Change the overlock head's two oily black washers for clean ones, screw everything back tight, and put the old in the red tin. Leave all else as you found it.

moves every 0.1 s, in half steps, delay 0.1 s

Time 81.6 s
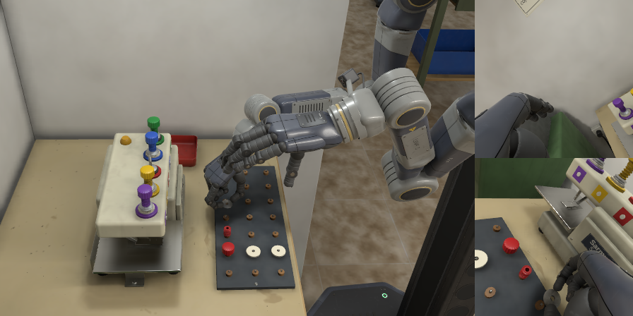C538 R500714476506599491417500445010t517529607i518563608m506545563r490543556l478542551e590669524 L512631411453588493587547513096t515512623i521394624m504394625r487393622l472396602e589661447

R502526500
R502512500
hold
hold
R500502498500502500500
R500508498
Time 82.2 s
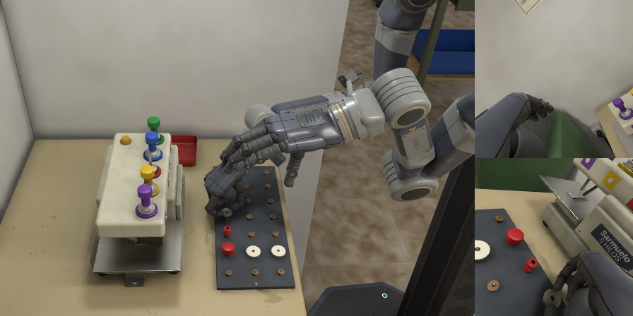C538 R500719476506599491416500445010t517529607i518563608m506545563r490543556l478542551e591669524 L512631411453588493587547513096t515512623i521394624m504394625r487393622l472396602e589661447

R500510498
R500508500
R502506500
R502504500t500505498i501495498
Rt500502499i500498499
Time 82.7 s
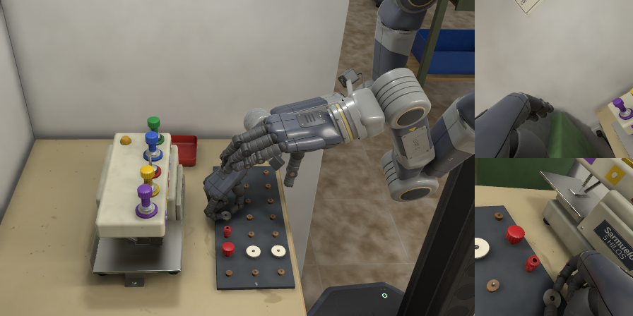C538 R500722476506599491416500446010t517529607i518563608m506545563r490543556l478542551e590669524 L512631411453588493587547513096t515512623i521394624m504394625r487393622l472396602e589661447

Rt500499500i500501500
Rt500497500i500502500
Rt500496501i500504500
Rt499496500i499506500m500499503r500499502l500499502
Rm500499507r500499504l500499503
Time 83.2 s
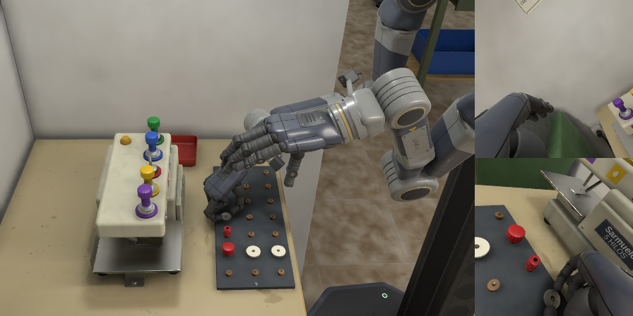C538 R500722476506599491416500446013t517526607i518565608m506545563r490543556l478542551e590669524 L512631411453588493587547513096t515512623i521394624m504394625r487393622l472396602e589661447

Rt500499499m500498507r500497505l501498506
Rm500500506r500499506l500499503
Rm500500505
Rr500500504l500500502
hold
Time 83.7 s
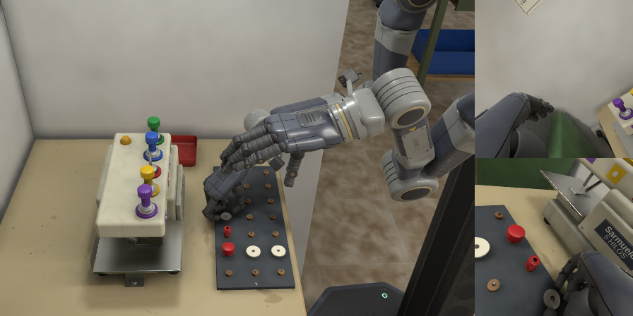C538 R500722476506599491416500446017t517524607i517570608m506543572r490540563l478540556e590669524 L512631411453588493587547513096t515512623i521394624m504394625r487393622l472396602e589661447

Rr500500502
R502498500l500500502
R502490500r500500501
R502480500
R502466500l501499501
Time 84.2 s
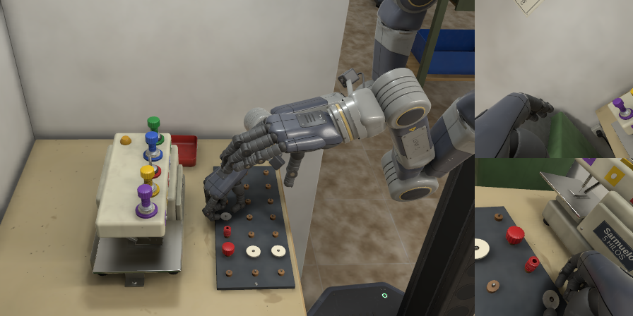C538 R500721476506599491416500446017t517524607i517570608m506543574r490540566l478540559e590669524 L512631411453588493587547513096t515512623i521394624m504394625r487393622l472396602e589661447

R502452500
R502440502
R502428500
R500416500
R500406500
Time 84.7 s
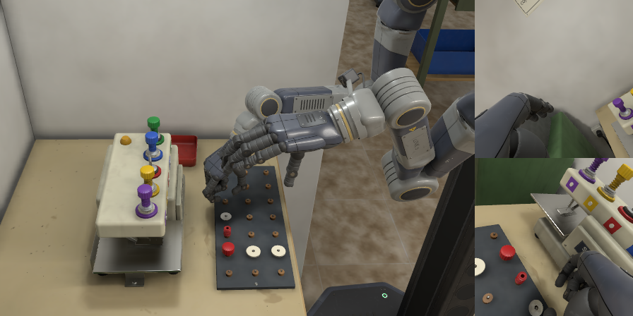C538 R500705476505599491416500446017t517524607i517570608m506543574r490540566l479539559e589669523 L512631411453588493587547513096t515512623i521394624m504394625r487393622l472396602e589661447

R500400500
R498400498
R490402497
R481404493
R467412490
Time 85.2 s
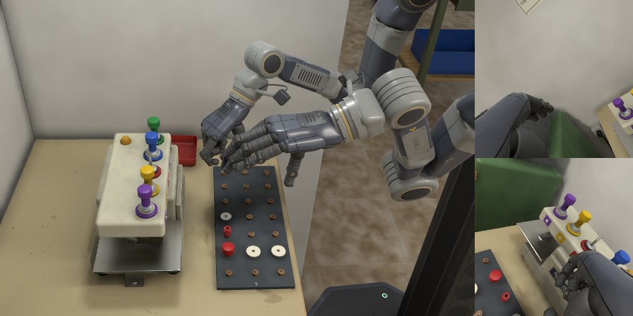C538 R498677475505599491416500446017t517524607i517570608m506543574r490540566l479539559e578668522 L512631411453588493587547513096t515512623i521394624m504394625r487393622l472396602e589661447

R453422487
R439442484
R426462479e423456489
R416480478
R412494478
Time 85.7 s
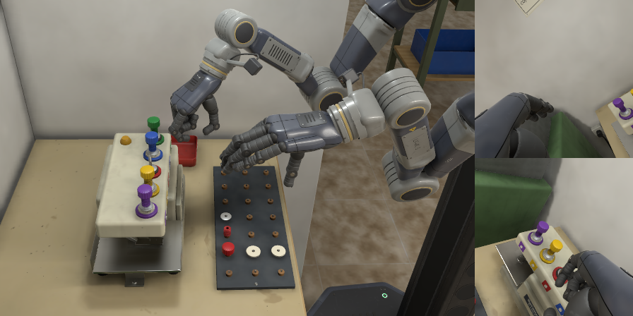C538 R479661470506599492416501446017t517524607i517570608m506543574r490540566l479539559e552656517 L512631411453588493587547513096t515512623i521394624m504394625r487393622l472396602e589661447

R418504478
R426512479
R445522484
R463528491
R484536495
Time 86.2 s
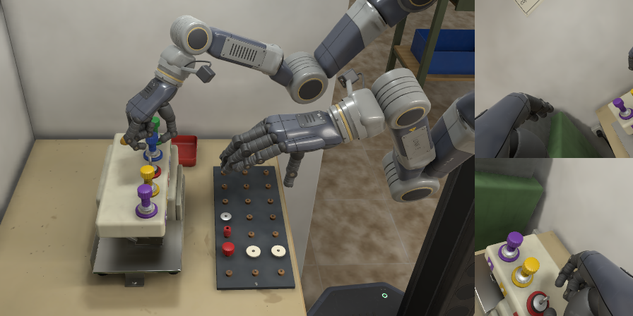C538 R460665465506599492416501446017t517524607i517570608m506543574r490540566l479539559e542647514 L512631411453588493587547513096t515512623i521394624m504394625r487393622l472396602e589661447

R498542498
R502536500
R502524502
hold
R502502500
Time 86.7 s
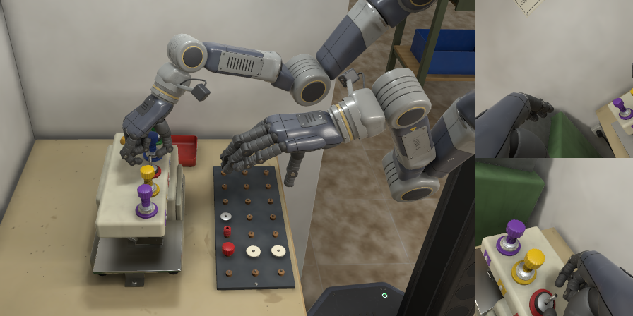C538 R460673465506599491416500446017t517524607i517570608m506543574r490540566l479539559e544649514 L512631411453588493587547513096t515512623i521394624m504394625r487393622l472396602e589661447

hold
hold
R504506500
R504514500
R502518500
R502516502
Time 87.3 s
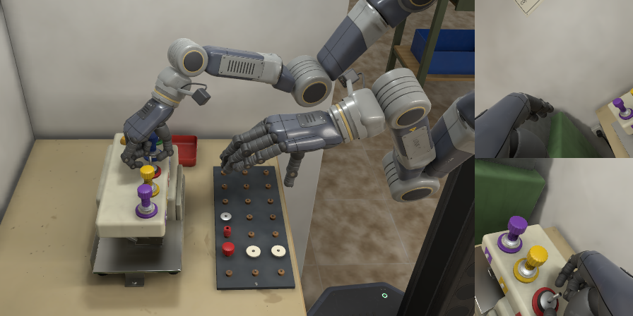C538 R460676465506599491416500446017t517524607i517570608m506543574r490540566l479539559e545650514 L512631411453588493587547513096t515512623i521394624m504394625r487393622l472396602e589661447

R502514502
R502510500
hold
hold
R502500502t500504500i500496500
Rt501505500i501495500
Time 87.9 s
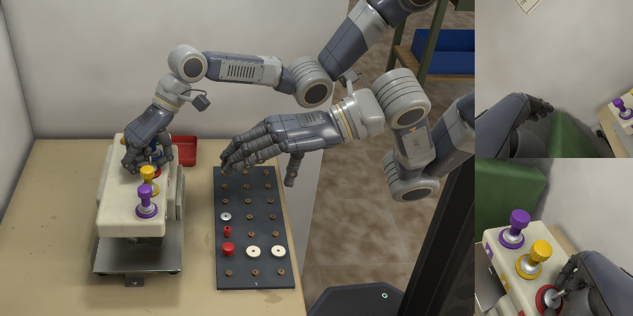C538 R460678465506599491416500446017t517524607i517570608m506543574r490540566l479539559e546650514 L512631411453588493587547513096t515512623i521394624m504394625r487393622l472396602e589661447

Ri501495500
R502498500t500501500i501495500
Rt499498499i500495500
Ri500499499
Rt500501499i500498499r500500499
